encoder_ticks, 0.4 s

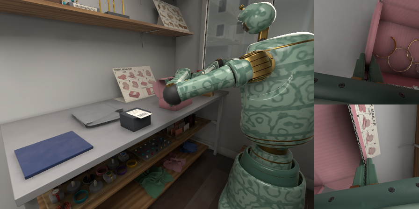R joints 103 16 -105 108 34 -114 50, 643 -24 200, 100 -2 -4, 4 2 100, 2. L joints 79 35 -70 113 89 -115 107, 551 136 46, 37 -1 -93, 0 -100 1, 9. Torso joints 202. Base. Camera 9 909 338, 63 -72 -30, -76 -65 -2
3218,2231,858,3273,2435,756,2621,2,2949,2450,1246,3333,3065,744,3268,9,202,0,0,2048

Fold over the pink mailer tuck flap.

3175,2243,929,3396,2559,596,2645,0,2947,2451,1248,3330,3064,747,3258,0,202,0,0,2048
